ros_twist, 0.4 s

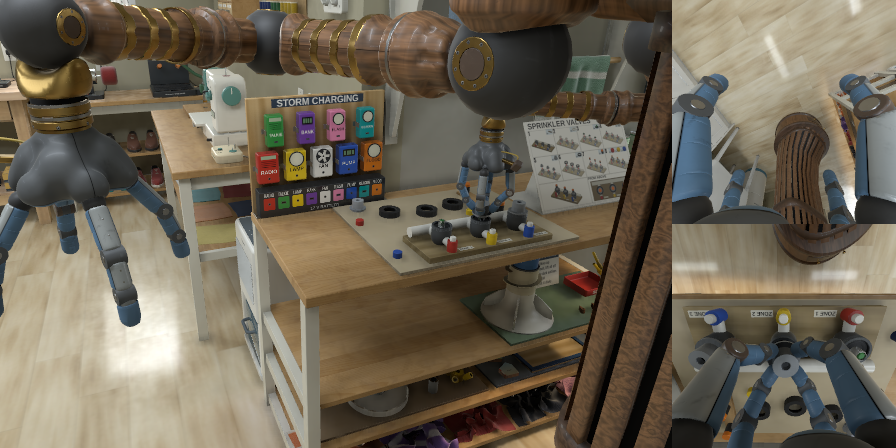R 473 -385 119, 0 -1 -100, 90 43 0, 30, tips 0 -25 179, 27 0 179, 1 25 179, -23 0 176. L 374 625 327, 0 0 -100, 100 -1 0, 195, tips 0 110 179, 110 0 179, 0 -110 179, -110 0 179. Camera -231 768 639, 68 -60 -41, -66 -75 0

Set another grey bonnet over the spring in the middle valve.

right_twist: {linear: {x: 0.002, y: -0.002, z: -0.016}, angular: {x: 0.00, y: 0.00, z: 0.00}}
right_gripper: {position: 0.015}
right_thumb: {thumb_x: 0.000, thumb_y: 0.003, thumb_z: -0.001}
right_index: {index_x: 0.002, index_y: 0.000, index_z: -0.001}
right_middle: {middle_x: 0.000, middle_y: 0.000, middle_z: 0.000}
right_ring: {ring_x: 0.002, ring_y: 0.000, ring_z: -0.003}
left_twist: {linear: {x: 0.003, y: -0.002, z: 0.000}, angular: {x: 0.00, y: 0.00, z: 0.00}}
left_gripper: {position: 0.195}
left_thumb: {thumb_x: 0.000, thumb_y: 0.000, thumb_z: 0.000}
left_index: {index_x: 0.000, index_y: 0.000, index_z: 0.000}
left_middle: {middle_x: 0.000, middle_y: 0.000, middle_z: 0.000}
left_ring: {ring_x: 0.000, ring_y: 0.000, ring_z: 0.000}
